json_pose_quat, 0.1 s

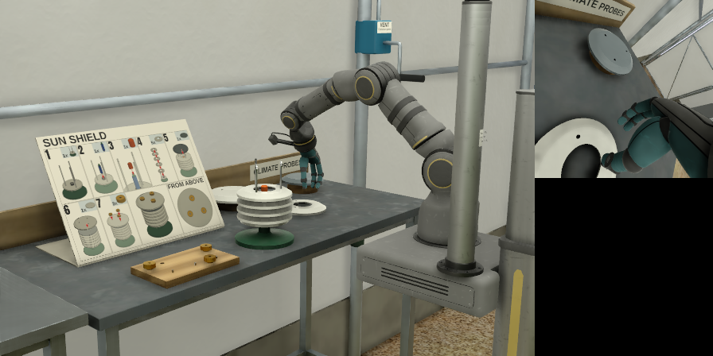R 549 -96 906, -13 15 -98, 16 -97 -17, 44, tips 13 11 104, 20 67 105, 6 68 105. Base. Camera -687 1350 1355, 68 -70 -22, -72 -70 0
{"arm": {"position": [0.549, -0.096, 0.906], "rotation": [0.082, -0.991, -0.085, 0.056], "gripper": 0.044, "thumb": [0.013, 0.011, 0.104], "index": [0.020, 0.067, 0.105], "middle": [0.006, 0.068, 0.105]}, "base": [0.000, 0.000, 0.000]}

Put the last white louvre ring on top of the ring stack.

{"arm": {"position": [0.549, -0.097, 0.903], "rotation": [0.082, -0.991, -0.085, 0.055], "gripper": 0.045, "thumb": [0.013, 0.010, 0.104], "middle": [0.005, 0.068, 0.105]}}
